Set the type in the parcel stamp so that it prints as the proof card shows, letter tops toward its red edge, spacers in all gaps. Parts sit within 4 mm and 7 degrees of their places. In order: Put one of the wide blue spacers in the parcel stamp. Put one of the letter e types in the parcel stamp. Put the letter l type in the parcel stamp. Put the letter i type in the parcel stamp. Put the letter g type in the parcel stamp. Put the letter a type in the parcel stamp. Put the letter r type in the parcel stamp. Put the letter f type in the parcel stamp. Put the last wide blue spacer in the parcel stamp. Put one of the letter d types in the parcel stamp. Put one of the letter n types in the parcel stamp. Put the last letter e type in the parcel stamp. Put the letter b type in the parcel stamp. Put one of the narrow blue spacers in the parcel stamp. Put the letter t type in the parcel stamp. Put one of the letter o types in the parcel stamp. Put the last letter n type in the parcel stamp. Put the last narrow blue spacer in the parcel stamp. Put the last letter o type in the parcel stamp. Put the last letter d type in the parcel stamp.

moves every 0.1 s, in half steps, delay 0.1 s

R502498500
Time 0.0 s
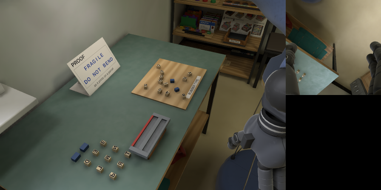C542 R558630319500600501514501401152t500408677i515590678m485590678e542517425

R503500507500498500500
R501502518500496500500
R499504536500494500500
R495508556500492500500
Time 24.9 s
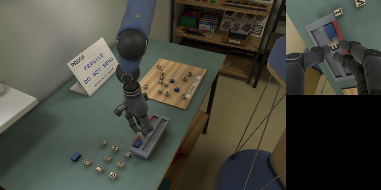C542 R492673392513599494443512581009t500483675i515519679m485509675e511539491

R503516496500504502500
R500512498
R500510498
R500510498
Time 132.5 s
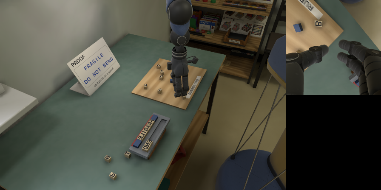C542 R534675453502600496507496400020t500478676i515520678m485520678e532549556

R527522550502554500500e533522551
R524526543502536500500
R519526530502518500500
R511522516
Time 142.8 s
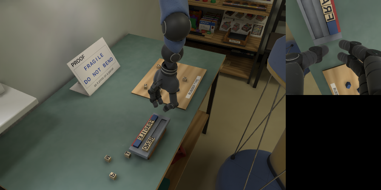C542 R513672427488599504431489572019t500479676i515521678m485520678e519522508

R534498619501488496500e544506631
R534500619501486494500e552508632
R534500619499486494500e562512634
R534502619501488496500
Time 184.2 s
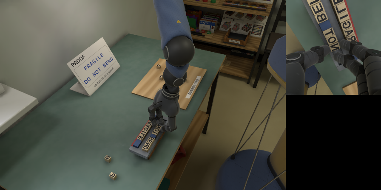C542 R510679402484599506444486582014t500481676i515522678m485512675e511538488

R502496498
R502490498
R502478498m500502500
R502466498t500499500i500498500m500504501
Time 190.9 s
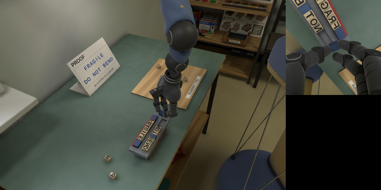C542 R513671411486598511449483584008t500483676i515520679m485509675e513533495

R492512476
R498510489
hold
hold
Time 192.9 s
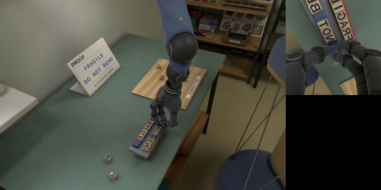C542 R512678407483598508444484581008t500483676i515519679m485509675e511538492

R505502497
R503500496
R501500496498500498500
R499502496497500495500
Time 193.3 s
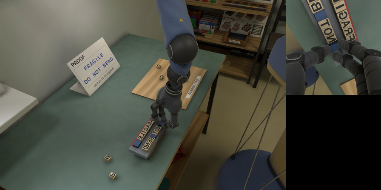C542 R513679406483598507444484581008t500484676i515520679m485509675e511539491

R496502497
R498500498498500498500
hold
Rt500507498i500484494
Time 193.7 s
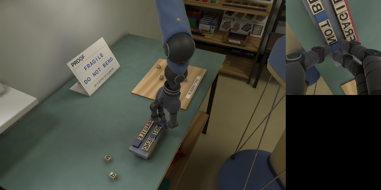C542 R512679406486599505444488582008t500484675i515520679m485509675e511540494

hold
R502498498
hold
hold
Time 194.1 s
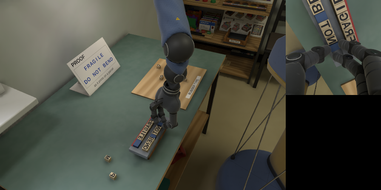C542 R512679406486599505444488582008t500483676i515520679m485509675e511540494

hold
R502498498
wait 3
Ri500485494
Rt500503499i500493498
Rt500499500i500501500
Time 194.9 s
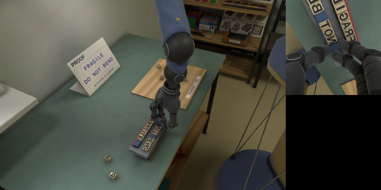C542 R512679406486599505444488582008t500483676i515519679m485509675e511540494

Rt500498500i500502500m500502500
Rt500497500i500502500m500503500
Ri500502500m500504500
hold
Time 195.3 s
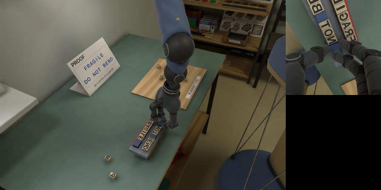C542 R512679406486599505444488582012t500481676i515522679m485510675e511540494

Ri500502500
hold
R502494498i500502500
R500490498
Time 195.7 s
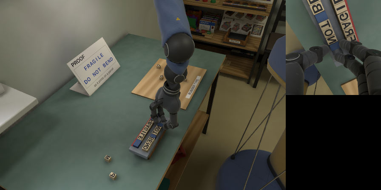C542 R512679406486599505444487582015t500480676i515522678m485513675e511540494

R500480498m500501500
R502468498i500499500m500503501
R502466509502508500500t500499500i500498500m500504502
R503472525500522498500m500505502
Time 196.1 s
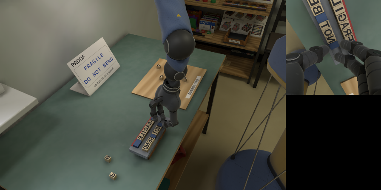C542 R512676406486599505444487582017t500480676i515524679m485514675e512537495

R503482547499538496500i500498500m500505502
R503490572499552496500
R505496591497564495500e516512587
R505498603496574497500e522512606
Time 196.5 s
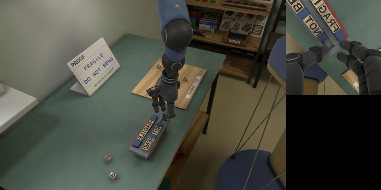C542 R513672416490599508466489593019t500479676i515521679m485519678e513536505

R505500611496580497500m500501500e530518620
R507504611495580495500e539526628
R508506609494580497500e545528625
R505510611496580497500e552530624
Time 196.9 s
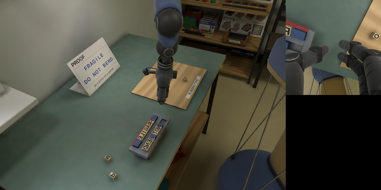C542 R514672439497600508522493597019t500479676i515521679m485520678e520540529

R504514605496576499500e556536621
R506522599496568499500e559538615
R506528585496556499500e554536592
R505532560498542500500
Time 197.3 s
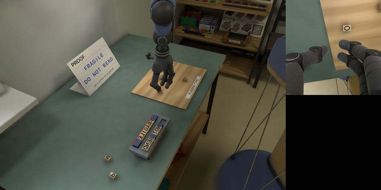C542 R515676462501600504571496571020t500479676i515521679m485520678e532546555

R503530535500526502500
R501522515
R502512502
hold
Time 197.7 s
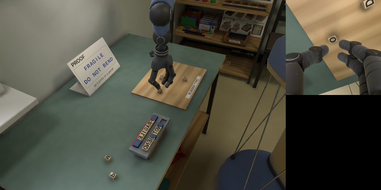C542 R515683471502600503584497554020t500479676i515521679m485520678e538552564

hold
R502498500t500498500m500501500
R499510504t500497500i500502499m500502500
R495522505m500502500
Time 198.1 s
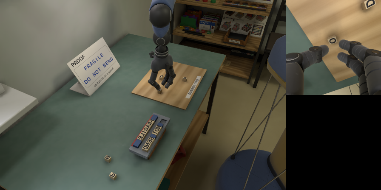C542 R515683472502600503584497555020t500478676i515521679m485521678e538552564

R495526503500502500500i500502500
R498522500
R502516498
R502510498
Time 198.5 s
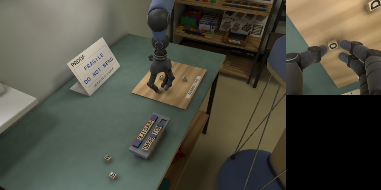C542 R514689473502600503584497554024t500476676i515523678m485522678e537556564

hold
hold
hold
R502498498t500504500i500495500m500495500
hold
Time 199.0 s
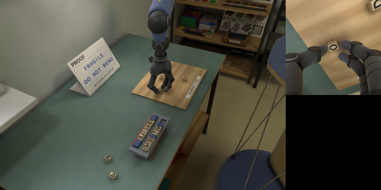C542 R514691473502600503584497554024t500476676i515523678m485522678e537557564

Rt500504501i500494500m500495500
Rt500504501i500495500m500496500
Rt500501499i500498499m500499499
Rt500505497i500495497m500497498
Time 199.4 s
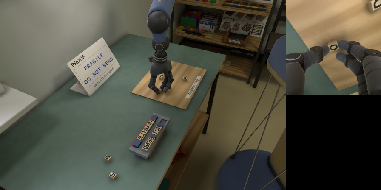C542 R514691473502600503584497554015t500480677i515519679m485516678e537557564

Rt500510495i500491496m500494497
Rt500510496m500494498
R502492498i500490497m500495499
R502486498e504490503
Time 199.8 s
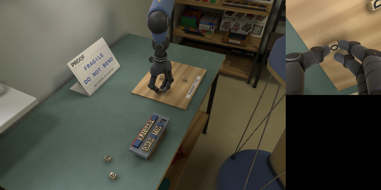C542 R514690473502600503584497554010t500482675i515519678m485510675e537557564

R502476498i500489496
R502466498i500488496m500499500
R503460496502492498500
R502454490502480498500
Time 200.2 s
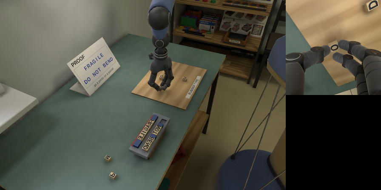C542 R514684473502600503583497556009t500482675i515519678m485509675e538552564

R501450476504464499500
R501446453507448497500e468458443
R502450427511436498500e450450411
R504462405513426498500e438458386
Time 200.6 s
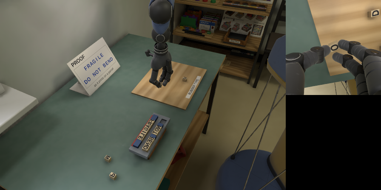C542 R514675466502600507563494577009t500482675i515519678m485509675e534546558

R505474391512420500500e437464370
R503484389512420502500e442470365
R503492387509418504500e452476369
R505496389509420504500
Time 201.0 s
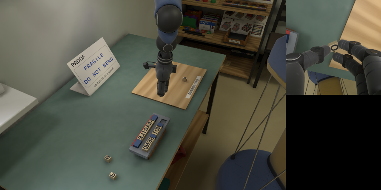C542 R514671444495599515510486598009t500482675i515519678m485509675e521537531

R504496393509424506500
R503496397507430507500
R505500409503442507500e485494418
R504504425501456504500
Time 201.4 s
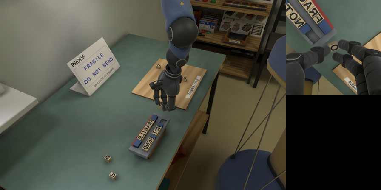C542 R514670421483597515458480589009t500482675i515519678m485509675e514534504

R504506450501472504500
R504510470500488502500
R501508486
hold
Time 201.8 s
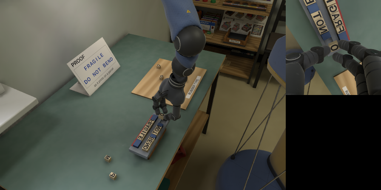C542 R514673412479597512444478580009t500482675i515519678m485509675e512534492

R502498498
hold
hold
R505508495500500502500
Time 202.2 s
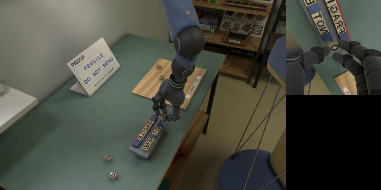C542 R514673411479597512444478580009t500482675i515519678m485509675e512535492

R507520493500502502500
R507520493500502502500
R503514494
R505510497
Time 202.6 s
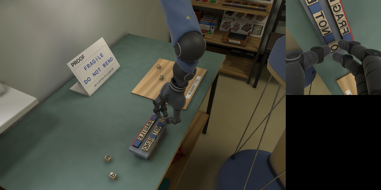C542 R515677410478597512445478581009t500482675i515519678m485509675e511538490

R504508499
R507506497t500508498i500487496
R505506497
R501504496497500495500
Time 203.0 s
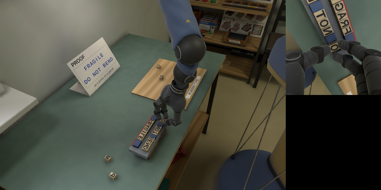C542 R515679410478597512445478581009t500483676i515519679m485509675e511539489

R496500497494500489500i500486495m500499500
R496500497494500487500
R494500497494500489500
hold
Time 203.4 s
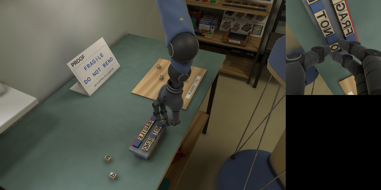C542 R515679410485599508444485581008t500483676i515519679m485508675e511541494

R500500498498500498500
hold
hold
Rt500504499i500492498
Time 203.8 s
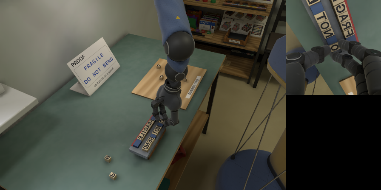C542 R514679409487599507443487581008t500483676i515519679m485508675e511542497

Rt500501500i500499500
Rt500498500i500501500m500502500
Rt500497500i500502499m500503500
Rt500496500i500502499m500504500
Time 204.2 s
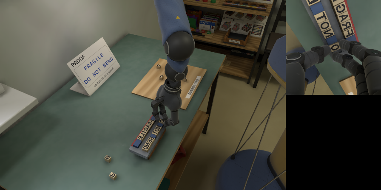C542 R514679410487599507443487581010t500483676i515521679m485509675e511542497

hold
R502498498
hold
R502494498t500498501i500502501
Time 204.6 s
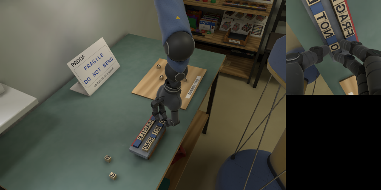C542 R514679410487599507443487581015t500480675i515522678m485512675e511542497

R502490498t500500501
R502480498i500499500m500504501
R502468498t500500501i500498499m500506502
R502464509500506500500t500499500i500497499m500507502
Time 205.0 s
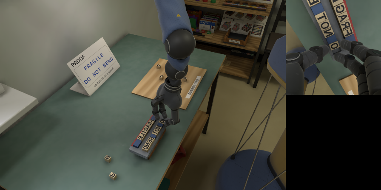C542 R514677409487599507443487581017t500479676i515523679m485514676e511541497

R503470529500516498500m500505502e510482532
R504480556498528498500e514492556
R505490580498540498500m500502501e516502585
R507496603498550498500e523508604
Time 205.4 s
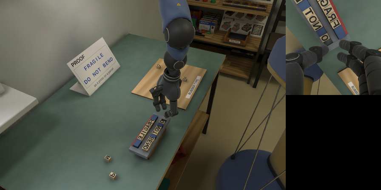C542 R515672418489599508456488589019t500478676i515521678m485519678e513536504

R506498617496556497500e534512622
R507498625497560495500e543516635
R508498628497562495500e553518636
R509500626496562497500e562520634
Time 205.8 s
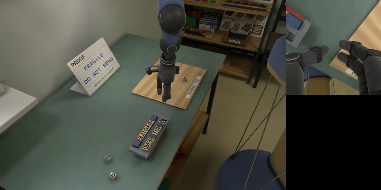C542 R516672444495600508497492600020t500478676i515521678m485520678e521538530

R509502626496562497500e571524632
R508504628498562498500e578526633
R506506629498564500500e589532633
R507512623496560501500e593536620
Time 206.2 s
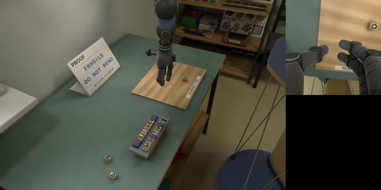C542 R517673475500600506548495588020t500478676i515521678m485520678e541544566

R508520616498552500500
R508528599498544500500
R504532574500534502500
R503532547500522502500
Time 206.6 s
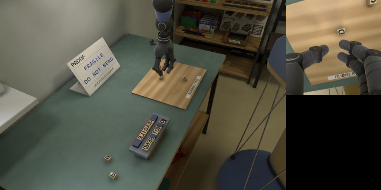C542 R519679497502600503574497567020t500478676i515521678m485520678e558552585

R502526523502510500500
R503516507
hold
R502498498
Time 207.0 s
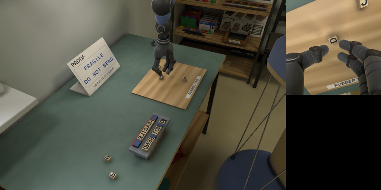C542 R519683500502600503577496564020t500478676i515521678m485520678e559555586

hold
hold
R497510504t500497500i500502500m500503500e503504505
R495524507e501510504
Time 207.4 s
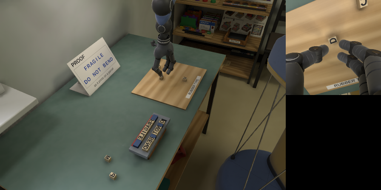C542 R519683500502600503577497564020t500478676i515521678m485520678e559555587

R495526505500502500500m500502500e500514502
R500522500e500512502
R502516498
R502510498
